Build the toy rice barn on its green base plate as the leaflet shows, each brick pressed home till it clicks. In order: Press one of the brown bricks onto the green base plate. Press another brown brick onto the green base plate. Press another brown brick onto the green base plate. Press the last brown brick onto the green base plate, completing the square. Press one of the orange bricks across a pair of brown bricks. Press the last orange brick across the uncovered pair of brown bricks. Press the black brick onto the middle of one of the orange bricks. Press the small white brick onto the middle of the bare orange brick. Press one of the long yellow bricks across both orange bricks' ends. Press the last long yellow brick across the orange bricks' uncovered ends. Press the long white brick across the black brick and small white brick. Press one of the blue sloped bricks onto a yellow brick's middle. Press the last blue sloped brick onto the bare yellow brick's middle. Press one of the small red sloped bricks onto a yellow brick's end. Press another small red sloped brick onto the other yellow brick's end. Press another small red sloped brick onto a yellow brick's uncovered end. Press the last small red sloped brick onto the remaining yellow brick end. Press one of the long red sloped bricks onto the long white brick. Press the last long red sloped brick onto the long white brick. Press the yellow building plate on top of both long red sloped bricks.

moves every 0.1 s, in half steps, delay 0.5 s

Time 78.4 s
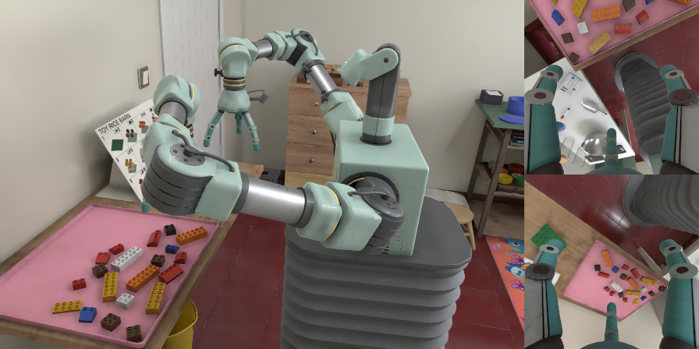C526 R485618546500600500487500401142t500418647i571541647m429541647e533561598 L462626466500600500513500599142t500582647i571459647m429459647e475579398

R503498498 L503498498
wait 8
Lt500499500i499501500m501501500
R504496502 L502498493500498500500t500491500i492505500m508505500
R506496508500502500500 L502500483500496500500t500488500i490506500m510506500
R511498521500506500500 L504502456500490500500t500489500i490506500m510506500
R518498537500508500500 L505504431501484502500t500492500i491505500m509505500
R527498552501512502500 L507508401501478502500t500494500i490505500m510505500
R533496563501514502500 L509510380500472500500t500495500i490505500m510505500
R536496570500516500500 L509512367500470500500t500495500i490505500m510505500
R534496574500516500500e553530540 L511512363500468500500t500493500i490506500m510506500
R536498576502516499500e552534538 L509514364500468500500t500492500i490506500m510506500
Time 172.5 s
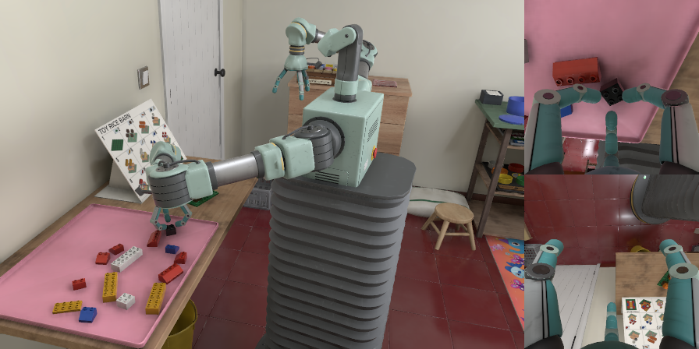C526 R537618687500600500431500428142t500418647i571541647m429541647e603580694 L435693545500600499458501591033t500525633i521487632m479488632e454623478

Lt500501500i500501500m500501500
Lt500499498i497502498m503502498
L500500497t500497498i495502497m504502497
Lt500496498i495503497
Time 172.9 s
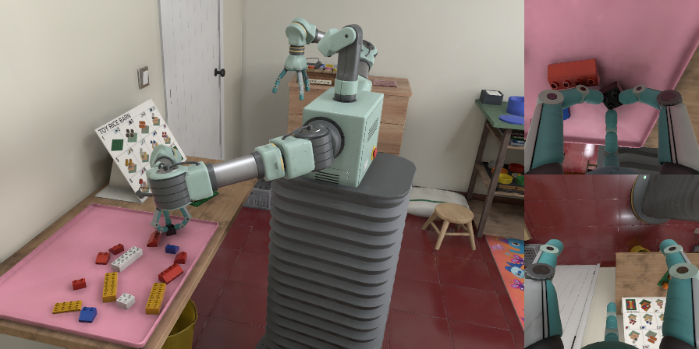C526 R537618687500600500431500428142t500418647i571541647m429541647e603580694 L435695545500600500458500591025t500520633i518489632m482489632e454624478

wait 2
Li495503498m505503497
Lt500496498m506503497
Lt500495498i494503497
Li493504496m507504496
Lt500494497m508504495
L502496499
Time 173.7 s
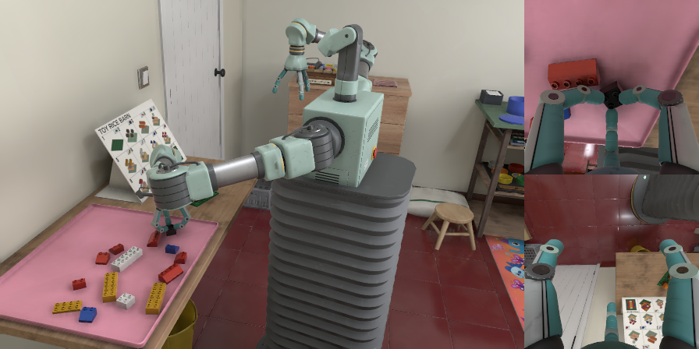C526 R537618687500600500431500428142t500418647i571541647m429541647e603580694 L435695545500600500458500591023t500520632i517490632m484491632e454624478

L503488500
L505474509500498500500
L508458524500494500500t500496498i495503497m505503497
L514444547500486500500
L521436577500480500500
L527438600500474500500
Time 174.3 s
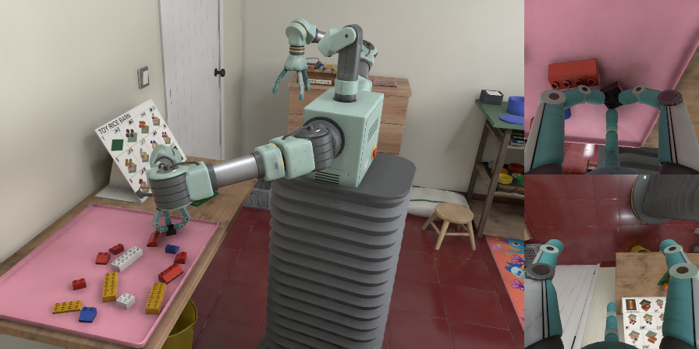C526 R537618687500600500431500428142t500418647i571541647m429541647e603580694 L435695545500600500458500591022t500520632i517491632m483491632e454624478

L530444618500470500500
L532456624500468500500
L533470626501466502500
L534484623501466502500
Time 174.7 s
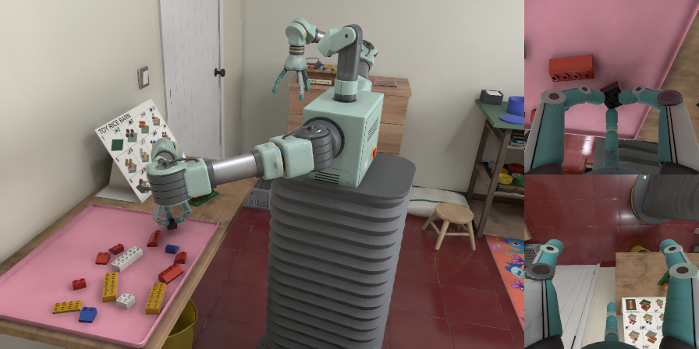C526 R537618686500600500431500428142t500418647i571541647m429541647e603580694 L436689548500600499455501589022t500520633i517491632m484491632e453622481

L534492623501466502500
L533496621500468500500
L531498620500468500500
L529502606502472499500
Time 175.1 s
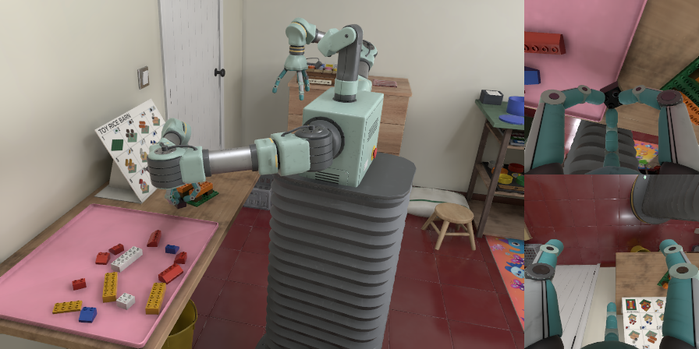C526 R537618687500600500431500428142t500418647i571541647m429541647e603580694 L440681564500600499443501582022t500520633i517491632m484491632e448619497

L524506587503476500500
L518512559501484502500
L511516534501490502500
L507516515
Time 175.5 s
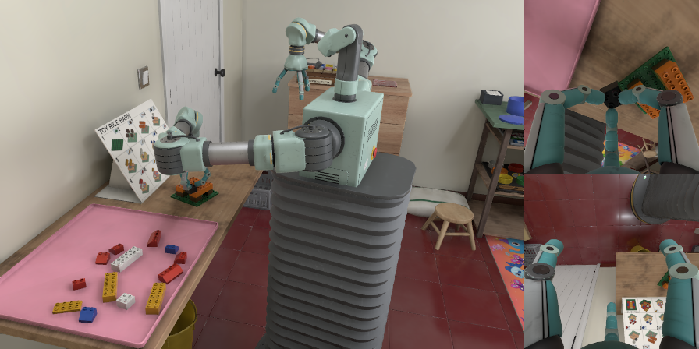C526 R537618687500600500431500428142t500418647i571541647m429541647e603580694 L446678589500600499426500567022t500520633i517491632m484491632e448619518

L502510503
L502504499
hold
hold
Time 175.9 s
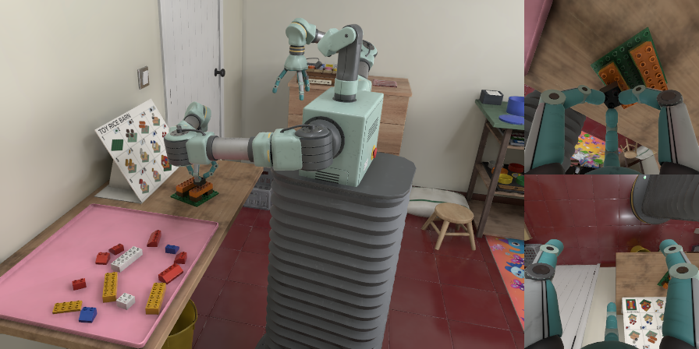C526 R537618687500600500431500428142t500418647i571541647m429541647e603580693 L451679605500600499417501555022t500520633i517491632m484491632e451621535

hold
hold
hold
L502500499500498500500
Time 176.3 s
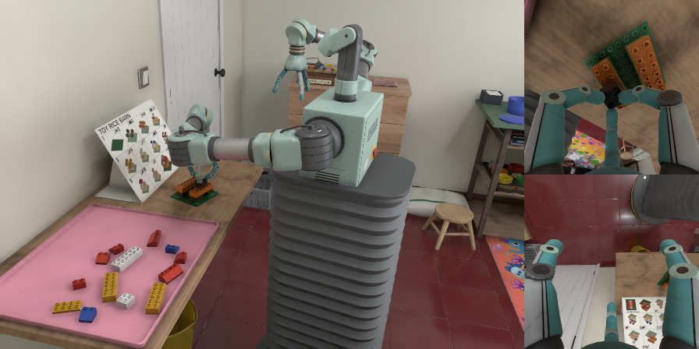C526 R537618687500600500431500428142t500418647i571541647m429541647e603580693 L452682607500600500416500554022t500520633i517491632m484491632e452623537

L500502500500496500500
L500506500
L500506500
L502506499
L500506497
L500504497
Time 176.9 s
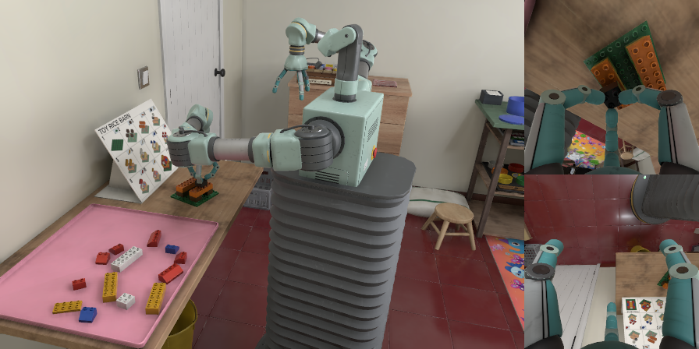C526 R537618687500600500431500428142t500418647i571541647m429541647e603580693 L452682607500600500415500553022t500520633i517491632m484491632e452623537

hold
L500502497i494503497m506503497
Lt500495497i493504496m507504496
Li492504496m508504496
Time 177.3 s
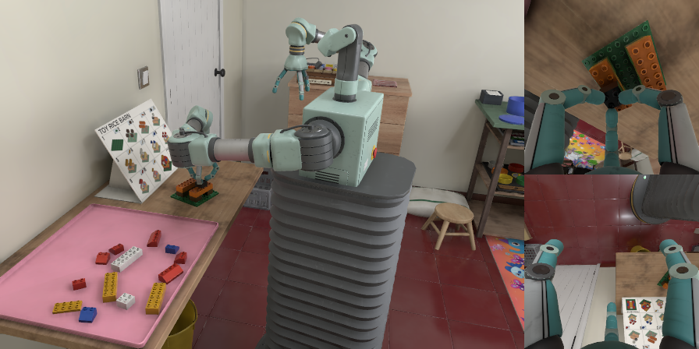C526 R537618687500600500431500428142t500418647i571541647m429541647e603580693 L451683608500600499415500552022t500520632i517491632m484491632e452624537

hold
hold
L500506497t500492495i489506493m511506493
L500510497i488507492m512507492
L500516497t500491495
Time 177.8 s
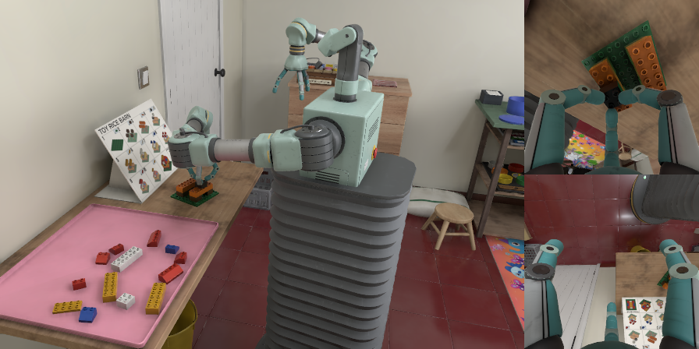C526 R537618687500600500431500428142t500418647i571541647m429541647e603580694 L451684608500600500415500552022t500520632i517490632m484491632e453624537

L500522497
L500524497
L502524496
L502526496
L502528496
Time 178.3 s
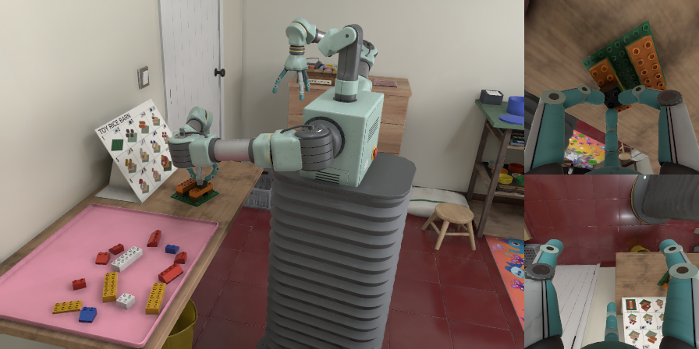C526 R537618687500600500431500428142t500418647i571541647m429541647e603580694 L451684608500600500415500552022t500519632i517490632m484490632e453624537

hold
hold
L502516496
L502506496t500494497i490505496m510506496
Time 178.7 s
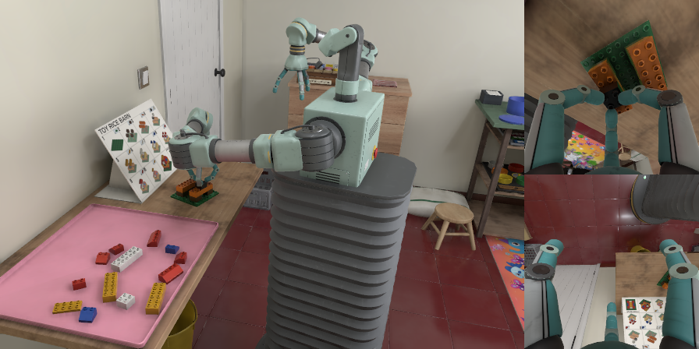C526 R537618686500600500431500428142t500418647i571541647m429541647e603580694 L451685608499600500415499552023t500519632i517490631m483490631e453625537

L502500496t500498499i496502499m504502499
L502496496t500501500i501500500m499500500
L502492496t500502500i501499500m499499500
L502490496t500500499i500500499m500500499
L502486496t500502500i501499500m499499500
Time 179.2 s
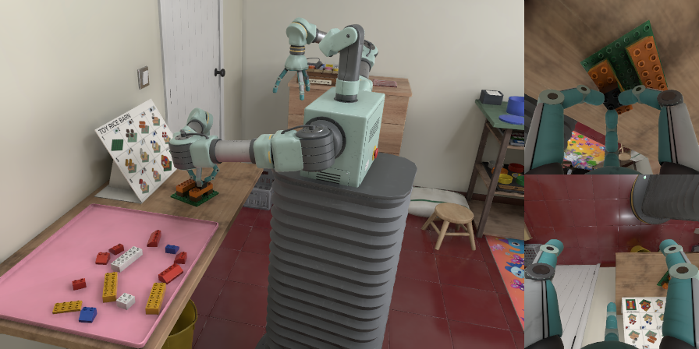C526 R537618686500600500431500428142t500418647i571541647m429541647e603580694 L451685608499600500415499552023t500519631i518490630m483490630e453625537

L501482494t500504500i502498501m497498501
L501478484t500504501i503498502m496498502
L497476467t500503501i503498502m496498502
L490482432500498500500
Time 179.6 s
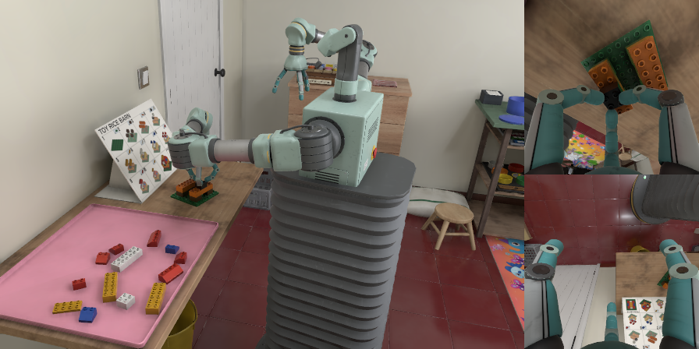C526 R536618687500600500431500428142t500418647i571541647m429541647e603580694 L451685608500600499415500552024t500520632i518490630m483490631e453625537

L485488398500496500500
L479494365
L476496347500496500500e489506355
L476498337500496500500
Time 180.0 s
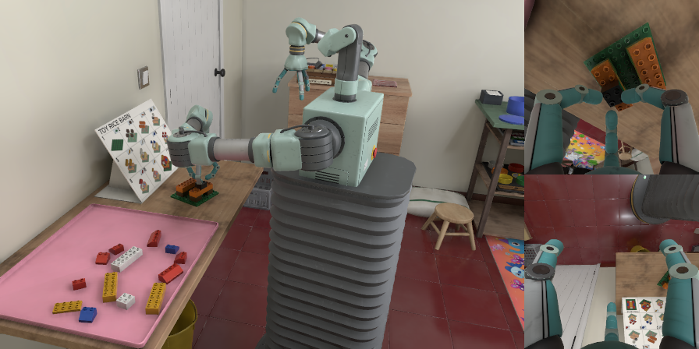C526 R537618687500600500431500428142t500418647i571541647m429541647e603580693 L451682607500600500415500552030t500524632i520488631m480489632e452623537

L474498335500496500500
L474498335499496498500
L474498335499496498500
L474498335499496498500
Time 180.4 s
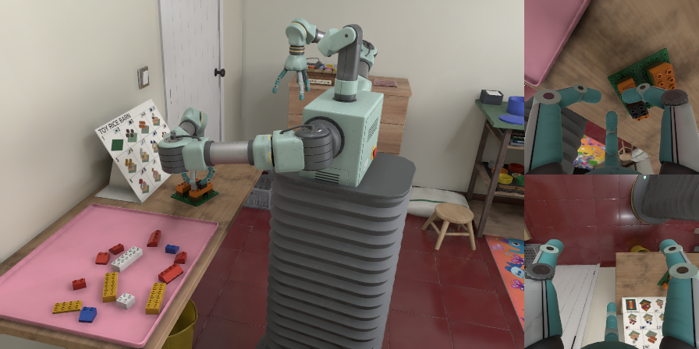C526 R537618687500600500431500428142t500418647i571541647m429541647e603580694 L448680590499600500414500551033t500525632i521488632m479488632e449622522

L474498335500496500500
L474498335500496500500
L474498335500496500500
L474498335500496500500
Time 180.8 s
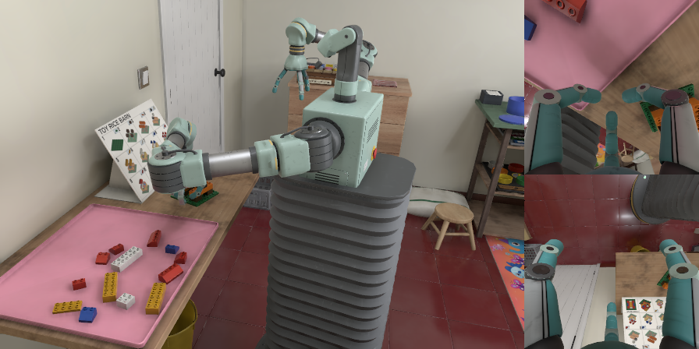C526 R537618687500600500431500428142t500418647i571541647m429541647e603581693 L443680562500600500413500549033t500525632i521488632m479488632e449622495

L474498335500496500500
L474498335498496501500
L477498336498496501500
L476498337498496501500
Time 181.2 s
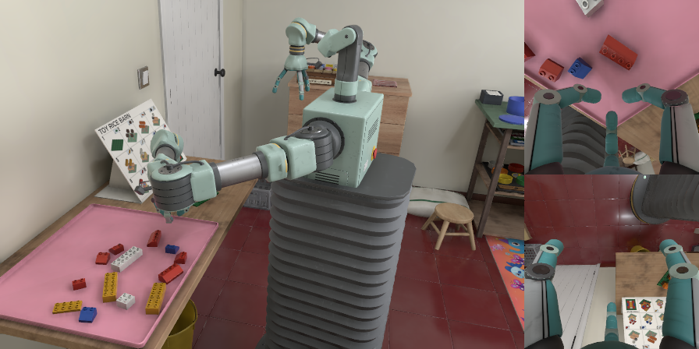C526 R537618686500600500431500428142t500418647i571541647m429541647e603581693 L438680534500600500411500547033t500525632i521488632m479488632e457620470

L476498337499494498500
L475502343
L478510350500496500500
L481520373
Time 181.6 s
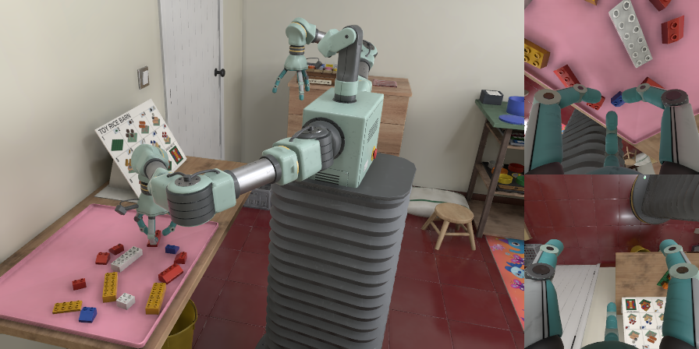C526 R537618686500600500431500428142t500418647i571541647m429541647e603581693 L432680507500600500410500544033t500525632i521488632m479488632e470617450

L486526400498498501500
L491528436498498501500
L496524465
L499516486
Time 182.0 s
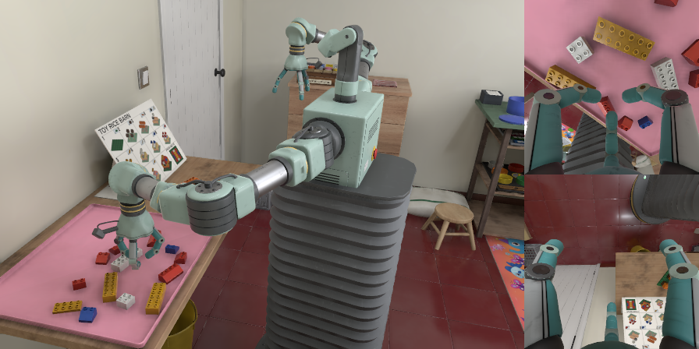C526 R537618686500600500431500428142t500418647i571541647m429541647e603580693 L427681479501600500409500542033t500525632i521488632m479488632e482614438

L502508496
hold
hold
hold
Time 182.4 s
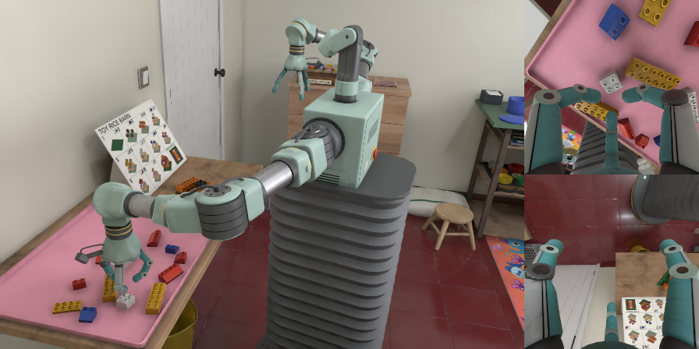C526 R537618686500600500431500428142t500418647i571541647m429541647e603580693 L424685463500600500409500541033t500525632i521488632m479488632e487614434

hold
hold
hold
hold
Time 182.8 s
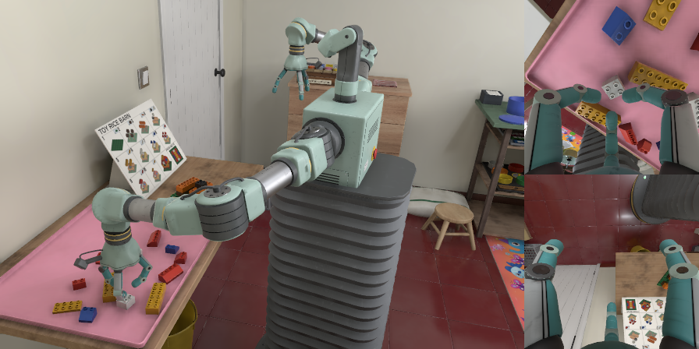C526 R537618686500600500431500428142t500418647i571541647m429541647e603580693 L424687462500600500409500541033t500525632i521488632m479488632e488614434

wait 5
L501502502
L502514503
L502526503
L504534502
L501532502
L503524500
Lt500494500i496502500m504502500
L502504499
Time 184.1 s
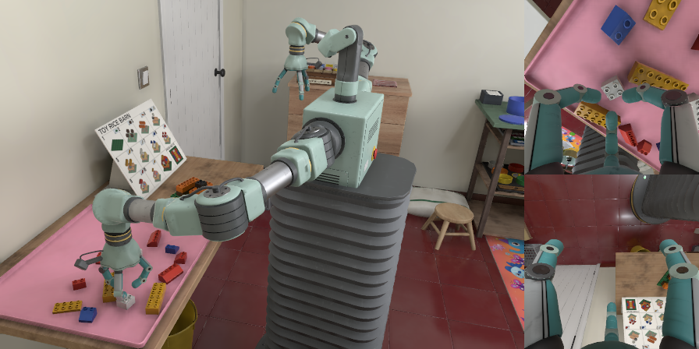C526 R537618686500600500431500428142t500418647i571541647m429541647e603580693 L424689462500600500409500541033t500525632i521488632m479488632e487615434

Li496502500m504502500
Lt500497500i496502500m504502500
Lt500502500i499501500m504502500
Lm500501500
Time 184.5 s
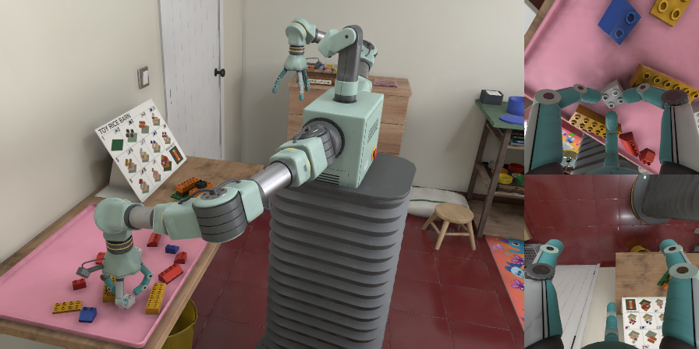C526 R536618686500600500431500428142t500418647i571541647m429541647e603580693 L424694463500600500409500541033t500525632i521488632m479488632e487616435

L503498500t500499499i497502498m503502498
Lt500497498i495503497m504502497
hold
Lt500497499m504502498
hold
Lt500496498i495503497m505502497
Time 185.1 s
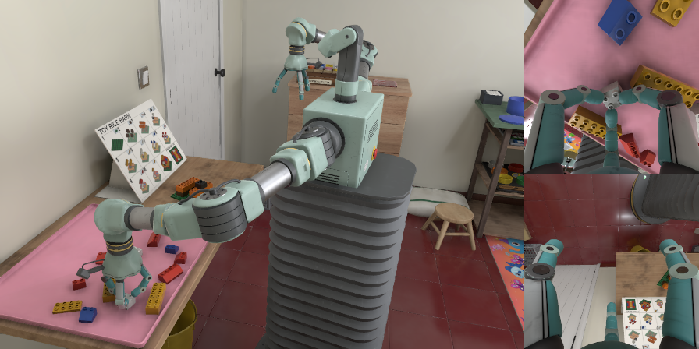C526 R537618686500600500431500428142t500418647i571541647m429541647e603580693 L424695462500600500409500541024t500521632i518490633m483491633e486616435

Li494503497m506503497
hold
Lt500495497i493504496m507504496
Lt500494497i492505496m508504496
L503494500
L503486500
L502472509
L501454522
L503440550500502500500
L507430585
L511428623500504500500
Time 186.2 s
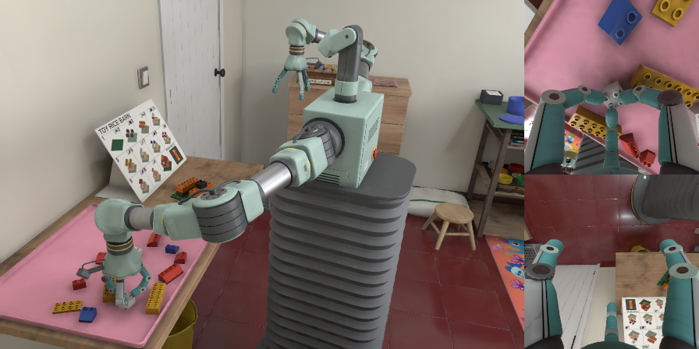C526 R537618686500600500431500428142t500418647i571541647m429541647e603580693 L424695462500600500409500541022t500520633i517491632m484491632e487616435

L512430650500504500500
L514438666500504500500
L515450670500504500500
L515466670500504500500
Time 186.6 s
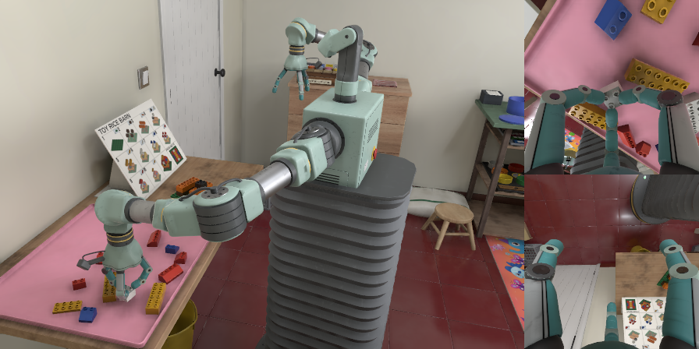C526 R537618686500600500431501428142t500418647i571541647m429541647e603580693 L424689466500600500409500541022t500520633i517491632m484491632e487615435

L515482670500506500500
L513492671
L513496671502506499500
L515498670502504499500
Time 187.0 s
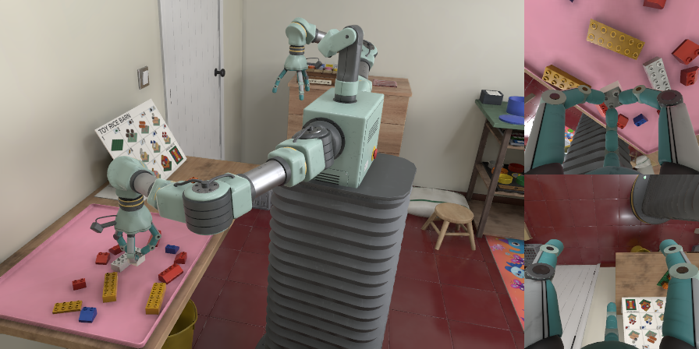C526 R537618686500600500431500428142t500418647i571541647m429541647e603580693 L426677489500600500410500543022t500520633i517491632m484491632e479615441

L515498670502504499500
L515498670500504500500
L515496670501504502500
L515496670501504502500
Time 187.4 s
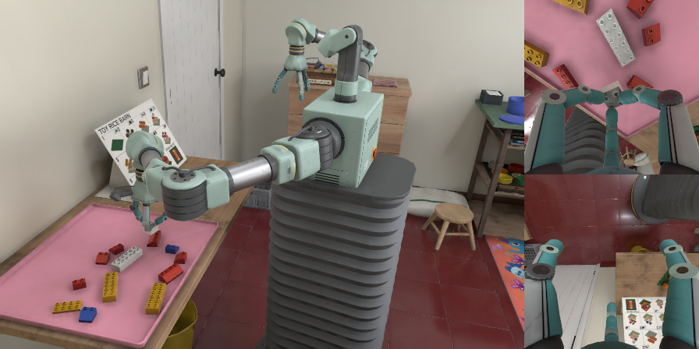C526 R537618686500600500431500428142t500418647i571541647m429541647e603580693 L429673518499600499411500545022t500520633i517491632m484491632e464616457

L515498667501504502500
L515498667500506500500
L515498667i491504494
L514496666503506500500
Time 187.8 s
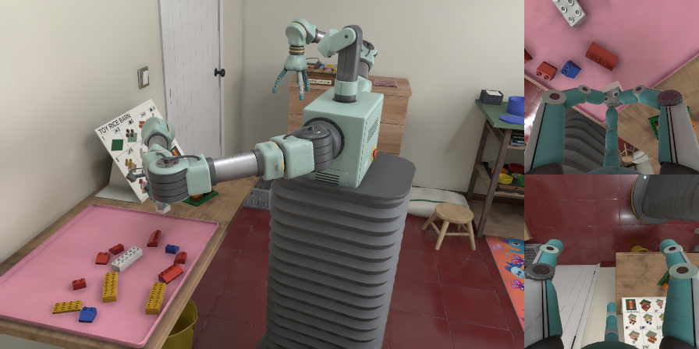C526 R537618686500600500431500428142t500418647i571541647m429541647e603580693 L432673547500600499412501548022t500520633i517491632m484491632e453618480

L513498659
L512500640503504500500
L511506615501504502500
L507512581
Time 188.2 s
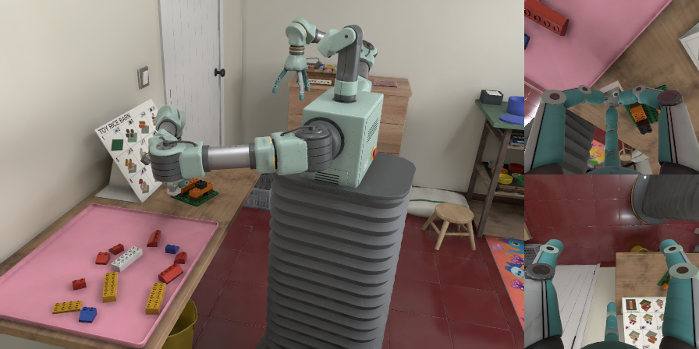C526 R537618687500600500431500428142t500418647i571541647m429541647e603581693 L434673573500600499413500549022t500520633i517491632m484491632e448619508

L505516549
L503516520
hold
L502504499
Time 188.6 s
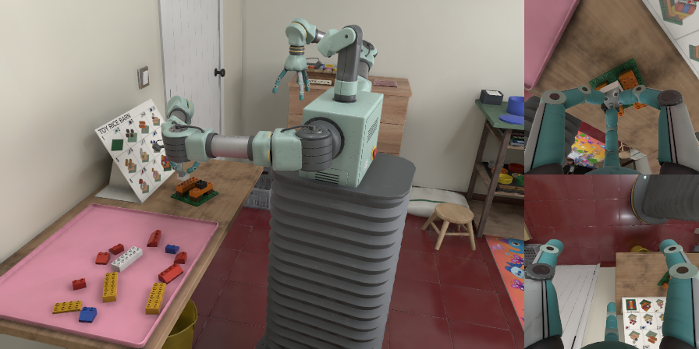C526 R537618687500600500431500428142t500418647i571541647m429541647e603580693 L437673605500600499415501552022t500520633i517490632m484491632e451617535

hold
hold
hold
L502498496
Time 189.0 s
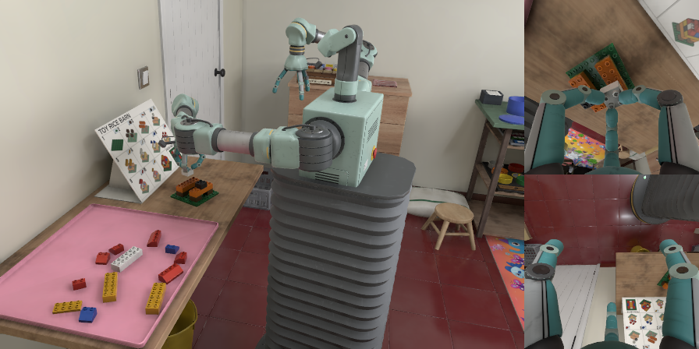C526 R537618687500600500431500428142t500418647i571541647m429541647e603580693 L438676616500600499415500553022t500520633i517490632m484491632e455618547

hold
hold
hold
hold
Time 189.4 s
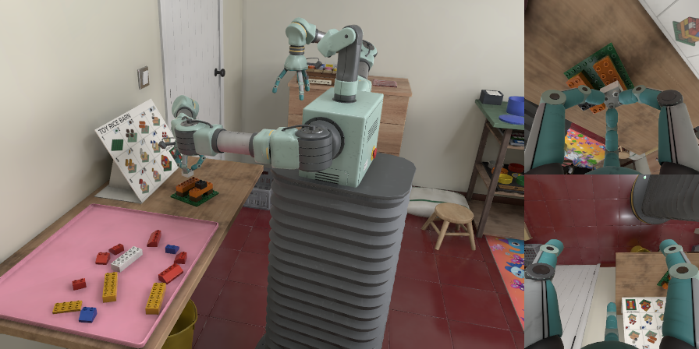C526 R537618687500600500431500428142t500418647i571541647m429541647e603580693 L438677616500600500415500553022t500520633i517490632m484491632e456618548

hold
L500504497
L500514497500498500500
L500524497500496500500
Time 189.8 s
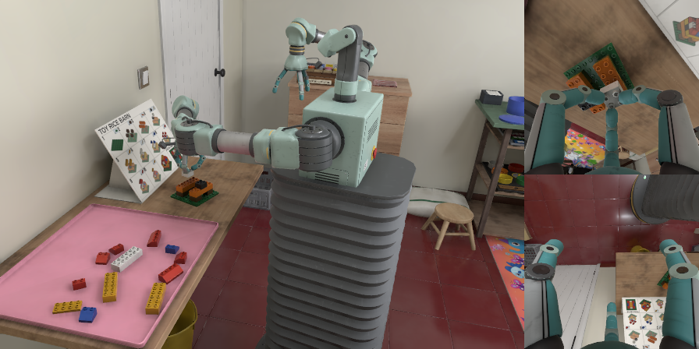C526 R537618687500600500431500428142t500418647i571541647m429541647e603580693 L438677616500600500415500553022t500520633i517490632m484491632e456619548

L500528497
L500524497
L502518496
L503510498
L503508498
hold
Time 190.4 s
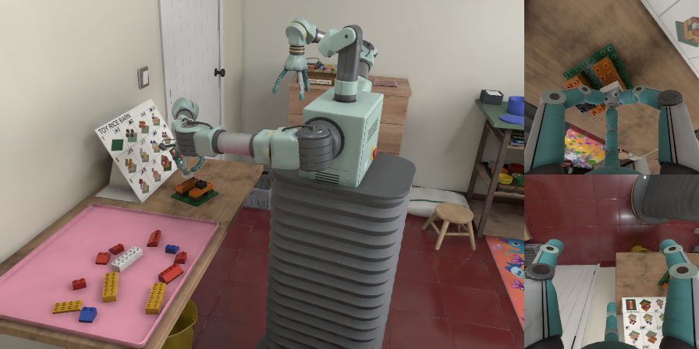C526 R537618687500600500431500428142t500418647i571541647m429541647e603580693 L438679616500600500415500553022t500520633i517490632m484491632e456620548

L502502496
hold
hold
hold
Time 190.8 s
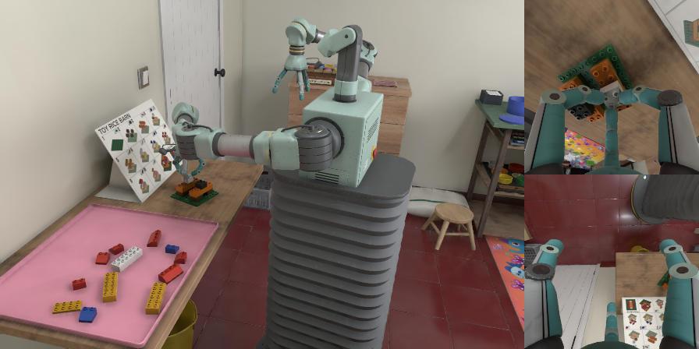C526 R537618687500600500431500428142t500418647i571541647m429541647e603580693 L438683616500600500415500552022t500520633i517490632m484491632e456622548

hold
L502504496t500491495i489506493m511506493
L502510496t500491494i488507492m512506492
L502516496
L502520496m512507492
L502524496
L502524496
L502526496
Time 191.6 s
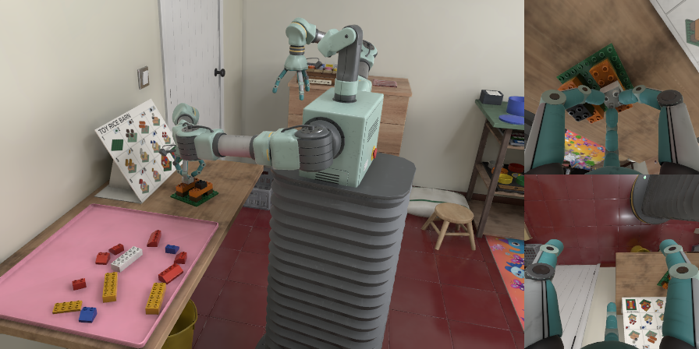C526 R537618687500600500431500428142t500418647i571541647m429541647e603580693 L438684616500600500415500552022t500520633i517490632m484491632e456623548

L502528496
hold
hold
hold
